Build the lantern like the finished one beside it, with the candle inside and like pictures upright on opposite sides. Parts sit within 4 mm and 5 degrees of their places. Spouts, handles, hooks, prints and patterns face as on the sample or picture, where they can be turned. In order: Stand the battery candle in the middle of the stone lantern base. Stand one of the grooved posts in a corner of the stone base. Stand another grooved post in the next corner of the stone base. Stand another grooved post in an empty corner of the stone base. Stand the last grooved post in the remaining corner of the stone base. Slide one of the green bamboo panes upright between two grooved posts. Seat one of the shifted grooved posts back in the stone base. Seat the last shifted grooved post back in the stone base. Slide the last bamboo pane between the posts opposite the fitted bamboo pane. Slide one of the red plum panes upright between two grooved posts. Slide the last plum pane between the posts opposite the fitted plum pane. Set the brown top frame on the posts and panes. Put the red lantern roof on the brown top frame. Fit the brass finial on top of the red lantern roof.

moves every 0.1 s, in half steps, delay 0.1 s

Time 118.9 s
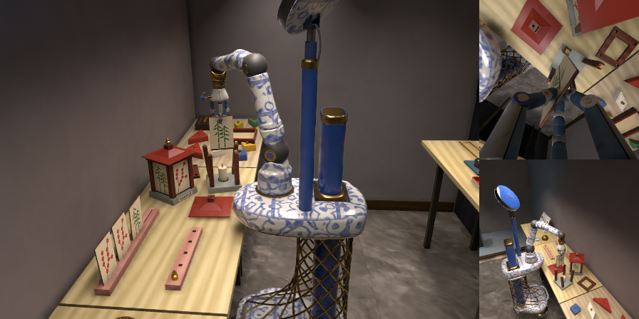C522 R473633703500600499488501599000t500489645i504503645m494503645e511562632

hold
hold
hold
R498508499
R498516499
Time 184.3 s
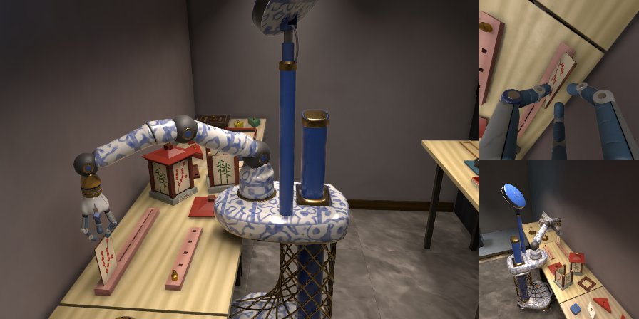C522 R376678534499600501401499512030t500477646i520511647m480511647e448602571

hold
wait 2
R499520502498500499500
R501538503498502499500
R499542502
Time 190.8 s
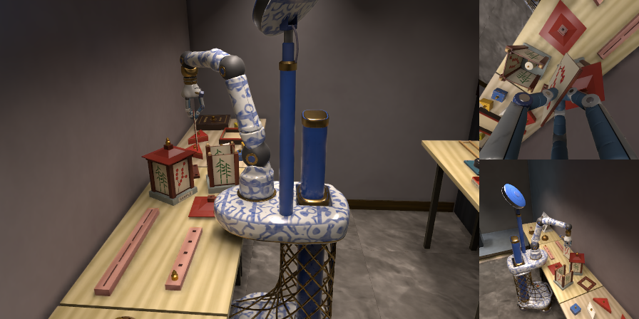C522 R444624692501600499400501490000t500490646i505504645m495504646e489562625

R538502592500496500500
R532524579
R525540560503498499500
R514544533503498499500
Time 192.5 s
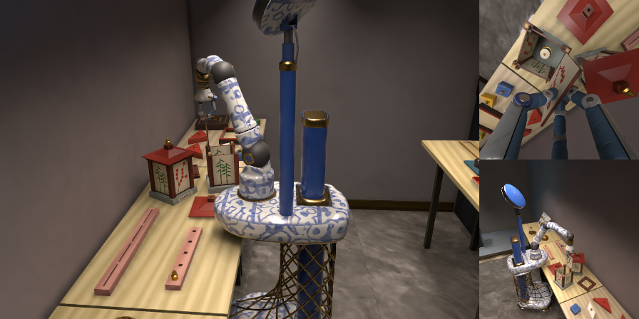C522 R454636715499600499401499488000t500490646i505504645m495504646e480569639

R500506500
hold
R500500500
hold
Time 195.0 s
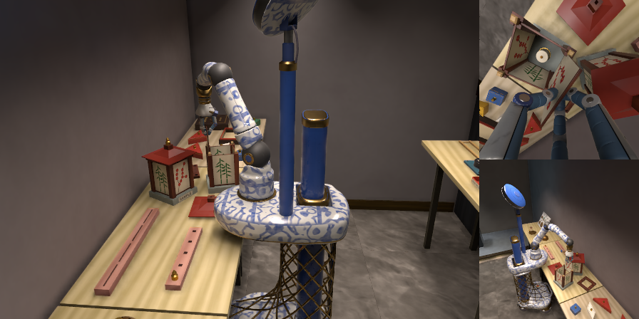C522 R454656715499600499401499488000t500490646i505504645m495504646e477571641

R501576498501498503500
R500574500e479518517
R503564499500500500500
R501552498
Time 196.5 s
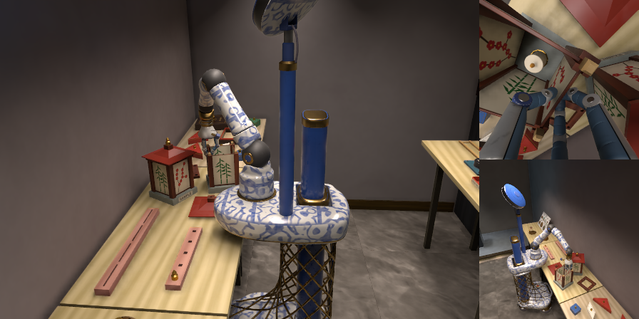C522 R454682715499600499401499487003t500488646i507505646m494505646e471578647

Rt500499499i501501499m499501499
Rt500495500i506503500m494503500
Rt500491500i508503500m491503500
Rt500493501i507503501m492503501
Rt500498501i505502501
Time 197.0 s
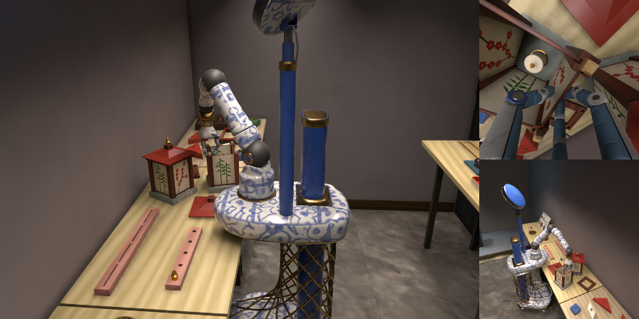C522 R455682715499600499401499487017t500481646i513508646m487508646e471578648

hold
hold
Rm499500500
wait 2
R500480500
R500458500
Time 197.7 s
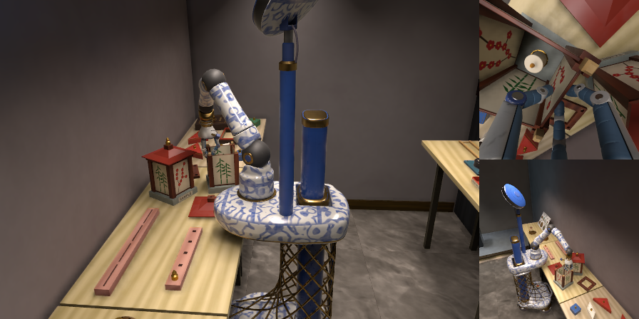C522 R455682715499600499401499487022t500481647i516510646m484510647e471578648

R500444500
R500442500
R500448500
R500458500
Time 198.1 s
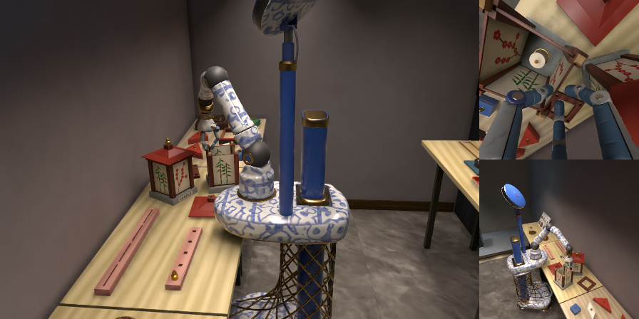C522 R454671715499600499401499487022t500481647i516510646m484510647e474574644

R499476502
hold
R500500500
hold
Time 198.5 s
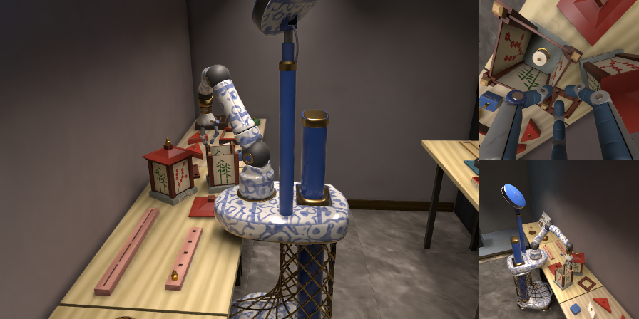C522 R454665715499600499401499487022t500481647i516510646m484510647e475573643

hold
B499496500
B497489500
B494481500
B492474500
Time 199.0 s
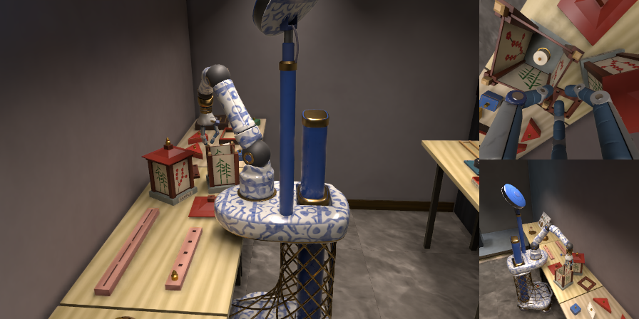C522 R455665717499600499401499487022t500481647i516510646m484510647e476573645

B490468500
B489464500
B488461500
B487458500
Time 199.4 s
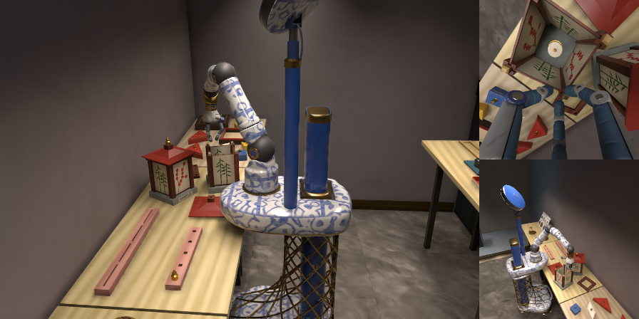C522 R461665730499600499401499487022t500481647i516510646m484510647e482573657

B486457500
B487458500
B488462500
B490466500
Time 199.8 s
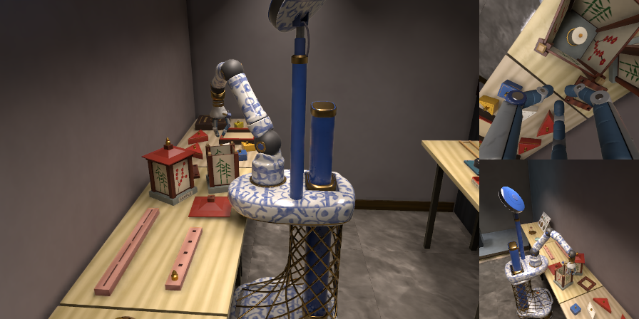C522 R469665747499600499401499487022t500481647i516510646m484510647e490573675

B491471500
B493477500
B495484500
B497492500
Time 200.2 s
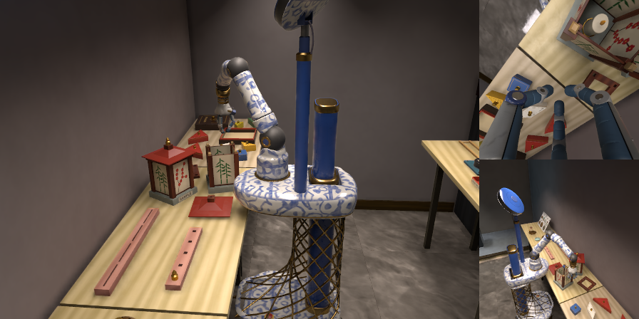C522 R474666760499600499401499487022t500481647i516510646m484510647e495573687

hold
hold
hold
hold
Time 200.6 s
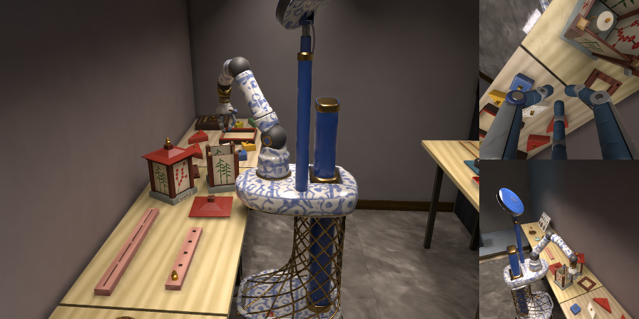C522 R475665761499600499401499487022t500481647i516510646m484510647e496573689

hold
R500498500
R494490501500508500500t500494500i505503500m495503500
R489482502500516500500t500489500i510506500m490506500
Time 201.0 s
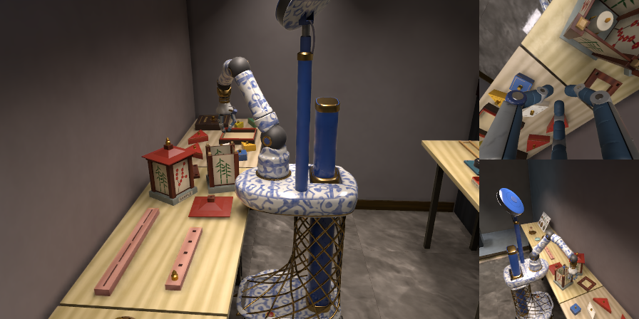C522 R475665762499600499401499488022t500481647i516510646m484510647e496573689

R481488504500524500500t500484500i514508500m486508500
R476500508500532500500
R475508510498538499500
R474512507498538499500
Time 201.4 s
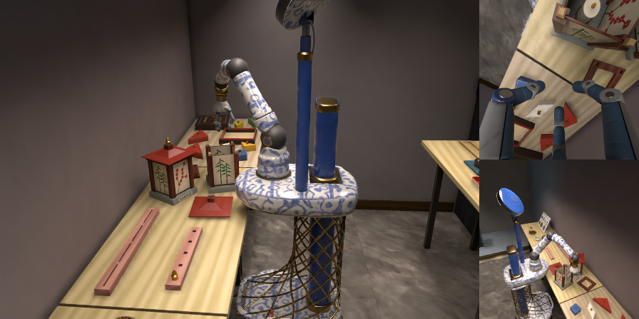C522 R471663763499600499400499508053t500465647i529517647m471517647e494574689

R473514508500536500500
R473516508500536500500
R473518508500538500500
R474520507500538500500
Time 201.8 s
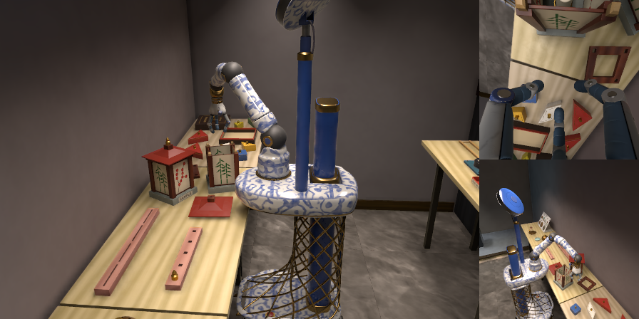C522 R465667765499600499407500536056t500464647i531518647m469518647e489578691

R474520507500536500500
R476520508501536498500
R473520508501538498500
R473520508500538500500
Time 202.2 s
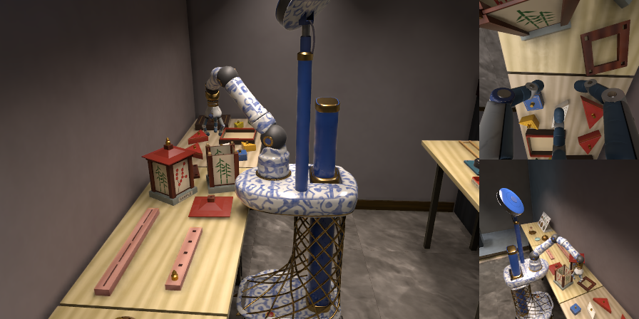C522 R459671766500600499420500560056t500464647i531518647m469518647e483583693

R474522507502536501500
R474522507502536501500
R473522508500538500500
R475522510500536500500e472532506
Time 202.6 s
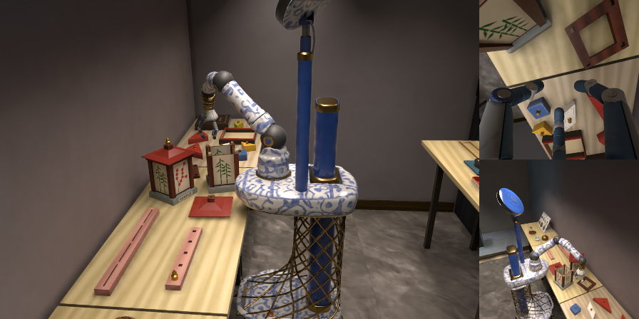C522 R453676768500600500440500580056t500464647i531518647m469518647e478588694

R473522508500536500500
R472522506500538500500
R474522507502538501500
R475520510502536501500
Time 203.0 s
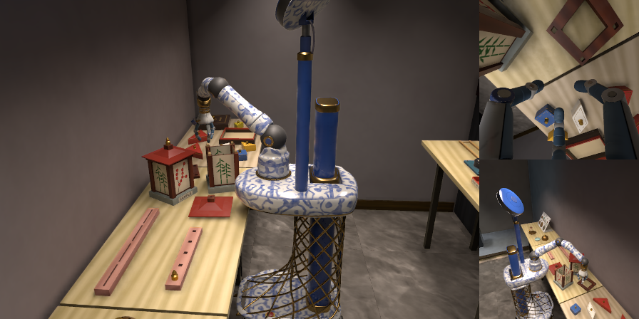C522 R447681770500600499465501594056t500464647i531518647m469518647e473595696

R475520510500536500500
R475524510500536500500
R474524507500538500500
R474524507502538501500
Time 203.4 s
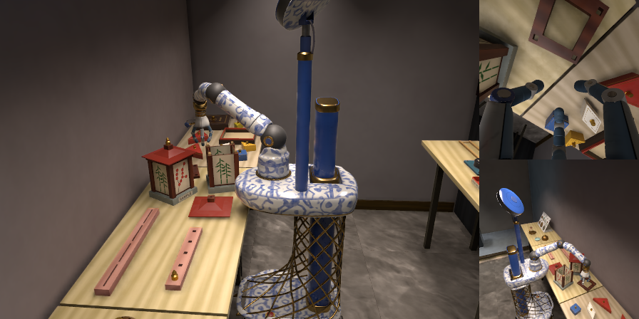C522 R442686772500600500492500600056t500464647i531518647m469518647e469602698

R473526508502536501500
R473528508500536500500
R475530510500536500500
R474534507500538500500
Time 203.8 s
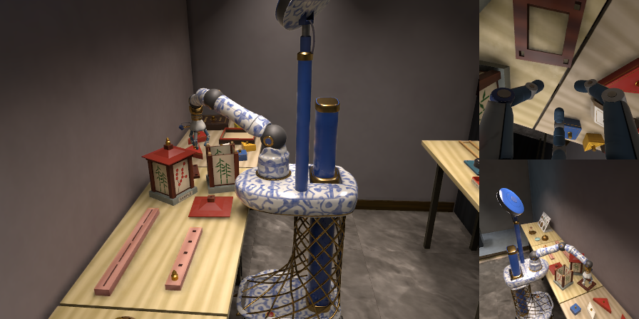C522 R436692773501600500520500598056t500464647i531518647m469518647e466609700

R474540507502538501500
R473546508502536501500
R476556508502532501500
R481564507500528500500
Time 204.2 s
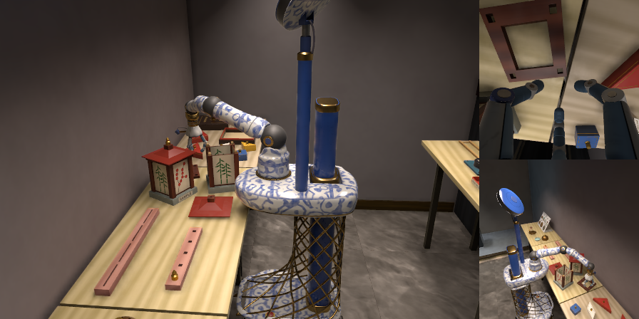C522 R430701775501600500546499589056t500464647i531518647m469518647e464619703

R488556504500518500500
R494542501
R500524500
R500512500501500503500
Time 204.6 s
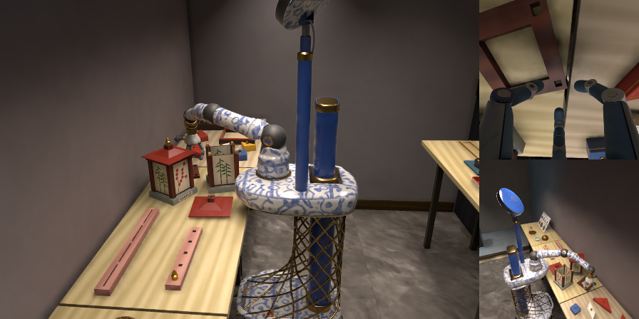C522 R428712776501600500556499583056t500464647i531518647m469518647e464628706

R500504500
R500500500
hold
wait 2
R499512497
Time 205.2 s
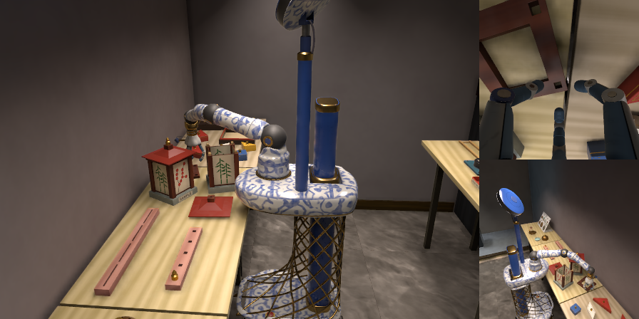C522 R428713776500600500556500583056t500464647i531518647m469518647e464628706

R499526494501500498500
R499534497e493524496
R501536498
R500530500
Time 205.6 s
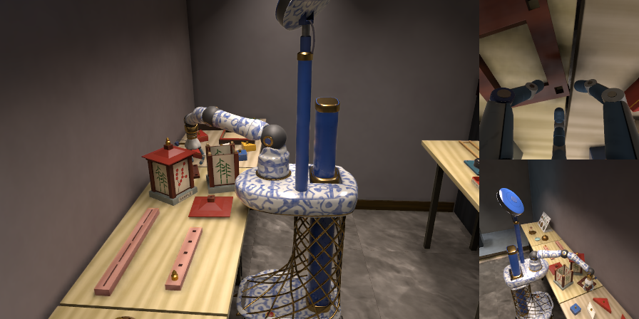C522 R428719775501600500556499583056t500464647i531518647m469518647e463631706

R500524500
R500512500
hold
R500500500
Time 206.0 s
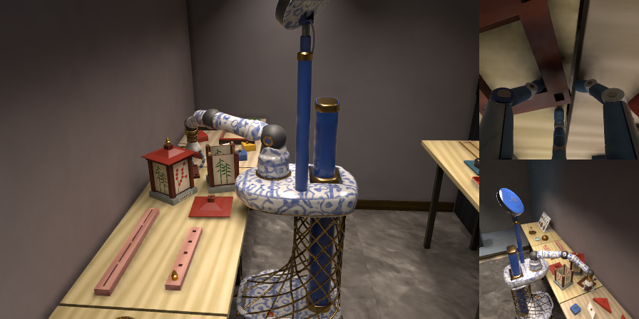C522 R428723775501600500556499583056t500464647i531518647m469518647e463634706

Rt500504500i498498500m502498500
Rt500506500i496497500m504497500
Rt500506500
Rt500506500i496498500m504498500
Rt500506500i496498500m504498500
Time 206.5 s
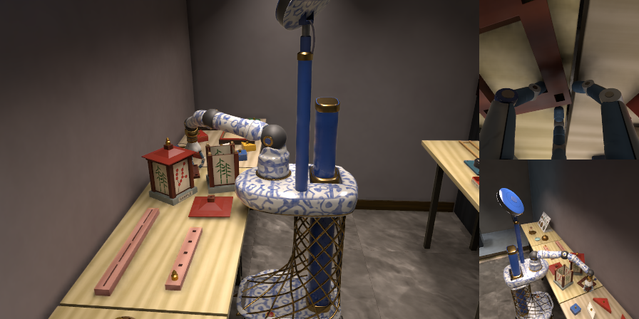C522 R428723775501600500556499583046t500470647i527516646m473515647e463635706

Rt500506500i496498500m504498500
Rt500506499i496498500m504498500
Rt500502499i499500500m501500500
Rt500513494i485491493m515491493
Rt500524488i472483483m529483483
Rt500532482i463478473m537478473
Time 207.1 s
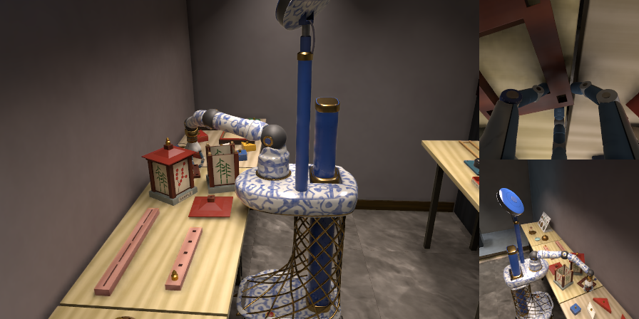C522 R428723775501600500556499583037t500475647i524514646m476514647e463635706

hold
Rt500530483i465479475
Rm535478475
hold
R500496500
R500476500
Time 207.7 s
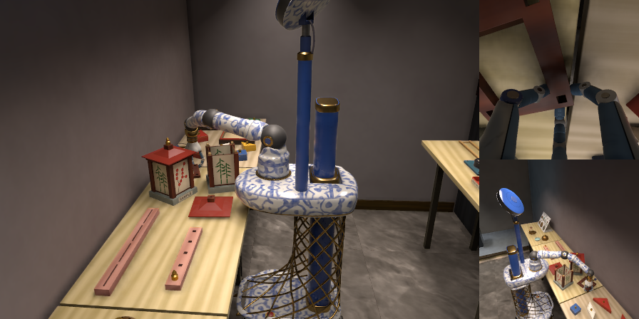C522 R428723775501600500556499583034t500477646i522514645m478514646e463635706

R500450500
R500424500
R498404499
R499394497
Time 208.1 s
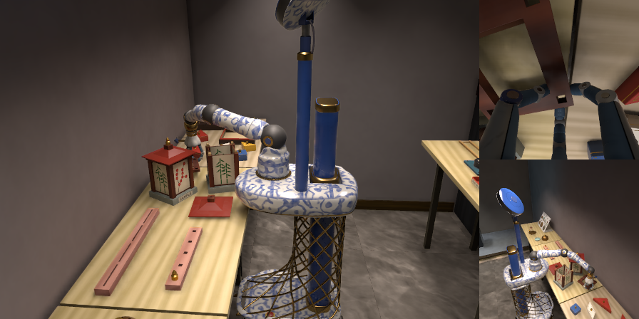C522 R428711775501600501556499583034t500477646i522513645m478514646e463628705

R501392498
R500392500
R500392500e513466502
R504392501
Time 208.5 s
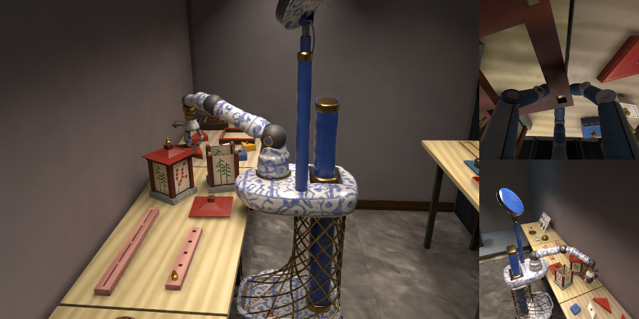C522 R428688775501600501556499583034t500477646i522513645m478514646e465617703

R511394498
R522396495
R533402493
R558426488497502501500i466478475m534477475
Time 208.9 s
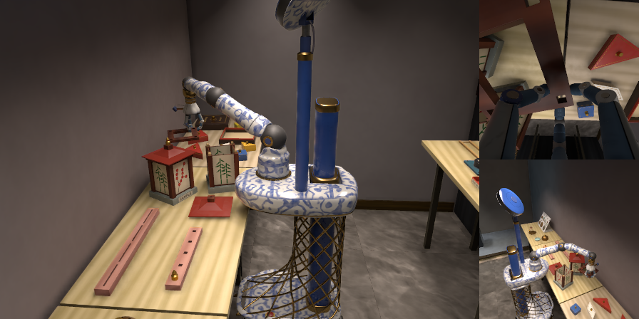C522 R431665774501600501556498583034t500477646i522513645m478514646e469608702

R581454482
R592478470e514432439
R594494456500502500500
R592502444499502497500
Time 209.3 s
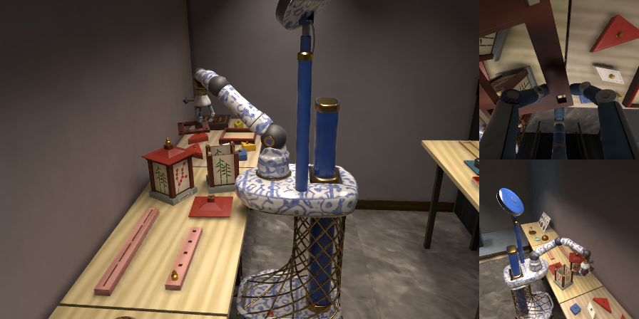C522 R448656769500600501557500582034t500477646i522513645m478513646e473593693

R587504433
R580506426499502497500
R575506423
R573506419e546452434
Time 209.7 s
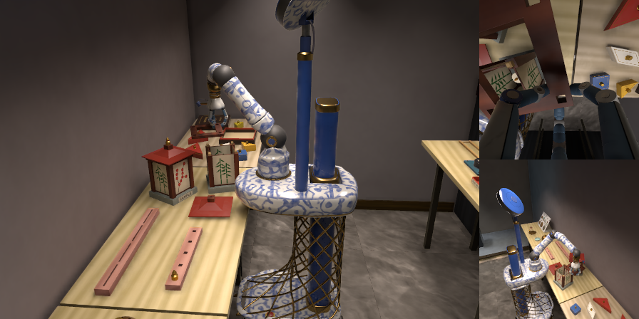C522 R466657755500600501558499581034t500477646i522513645m478513646e480579678

R570510419497502498500
R561520425
R552528439
R533532462
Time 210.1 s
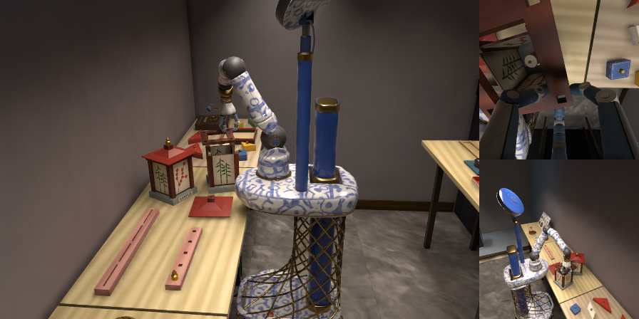C522 R480661738500600501559499581034t500477646i522513645m478513646e491569664

R514532483
R503524495
R503512499
R501504498500502500500
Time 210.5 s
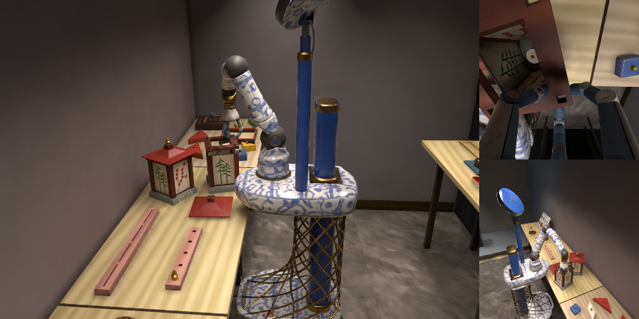C522 R483667735501600500559499581034t500477646i522513645m478513646e493567662

R500500500
hold
hold
hold
R498504499496498502500
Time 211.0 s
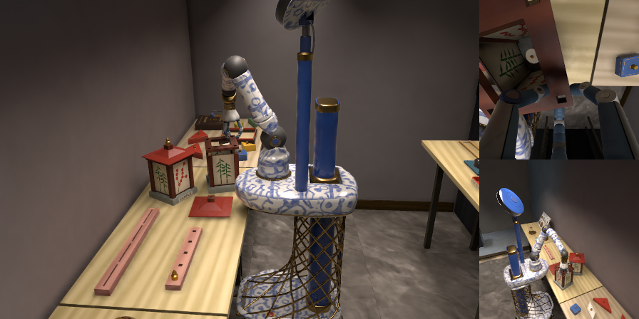C522 R484667735501600500560499580034t500477646i522513645m478513646e493568662

R498510499492496504500
R499514502
R502516501
R501516498
